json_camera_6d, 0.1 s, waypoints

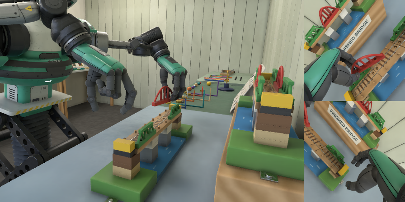R -93 11 490, -2 97 23, 99 4 -11, 50, tips 15 14 125, 24 80 125, 6 79 125, -10 40 66, -22 39 60. L 65 -16 744, -1 97 24, -73 -17 66, 8, tips 15 -36 124, 24 -59 125, 6 -58 125, -10 -42 56, -22 -42 51. Base. Camera 331, 2 -97 -23
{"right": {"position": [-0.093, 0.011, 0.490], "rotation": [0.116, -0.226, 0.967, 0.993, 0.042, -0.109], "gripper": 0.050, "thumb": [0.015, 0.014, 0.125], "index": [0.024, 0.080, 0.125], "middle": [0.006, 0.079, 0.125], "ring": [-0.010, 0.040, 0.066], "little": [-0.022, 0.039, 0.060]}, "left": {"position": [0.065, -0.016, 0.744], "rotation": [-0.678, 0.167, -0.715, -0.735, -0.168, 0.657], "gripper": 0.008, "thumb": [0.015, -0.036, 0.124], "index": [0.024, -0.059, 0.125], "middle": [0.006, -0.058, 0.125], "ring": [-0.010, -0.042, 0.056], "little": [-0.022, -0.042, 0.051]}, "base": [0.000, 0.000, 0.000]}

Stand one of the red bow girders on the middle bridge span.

{"right": {"position": [-0.093, 0.011, 0.490], "rotation": [0.117, -0.226, 0.967, 0.993, 0.043, -0.110], "gripper": 0.050, "thumb": [0.015, 0.014, 0.125], "index": [0.024, 0.079, 0.126], "middle": [0.006, 0.079, 0.125], "ring": [-0.010, 0.040, 0.066], "little": [-0.022, 0.039, 0.060]}, "left": {"position": [0.061, -0.012, 0.727], "rotation": [-0.601, 0.185, -0.778, -0.800, -0.147, 0.582], "gripper": 0.000, "thumb": [0.016, -0.047, 0.121], "index": [0.023, -0.053, 0.123], "middle": [0.006, -0.053, 0.122], "ring": [-0.010, -0.042, 0.056], "little": [-0.021, -0.041, 0.052]}, "base": [0.000, -0.001, 0.000]}
